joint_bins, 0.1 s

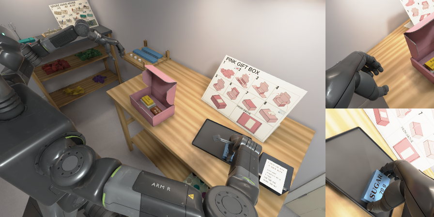R joints 100 75 -120 80 106 -31 -15, 508 -507 846, 0 0 -100, 98 19 0, 78, tips 16 2 125, 21 95 126, 4 94 125, -13 94 121, -27 93 108. L joints 88 59 -69 92 91 -61 10, 564 253 1067, 6 -22 -97, -89 42 -15, 34, tips 15 -22 125, 21 -72 126, 4 -71 125, -13 -72 122, -28 -74 109. Torso joints 278. Base. Camera 12 -473 1530, 56 41 -72, 58 -81 0

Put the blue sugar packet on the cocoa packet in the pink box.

135 131 130 133 120 120 136 167 128 128 128 128 128 128 128 128 128 128 128 128 128 128 128 128 128 128 128 128 128 128 90 128 128 128 128 128 128 128 128 128 128 128 128 128 128 128 128 128 128 128
